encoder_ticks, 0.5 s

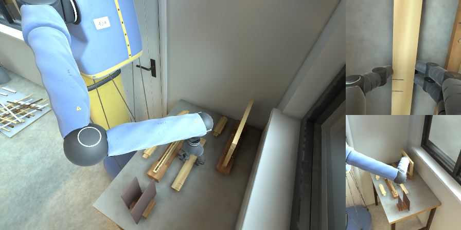R joints 68 25 -98 92 -73 -21 -33, 692 -54 25, 0 0 -100, -99 -15 0, 39, tips 0 -31 176, 15 31 178, -15 31 178. Torso joints 924. Base. Camera 921 -528 929, -42 55 -72, 79 62 2
2821,2334,936,3098,1215,1810,1670,39,0,-31,176,15,31,178,-15,31,178,924,0,0,2048

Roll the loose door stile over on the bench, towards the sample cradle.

2873,2337,887,3134,1232,1844,1744,24,0,-11,169,15,14,173,-15,14,173,923,0,0,2048
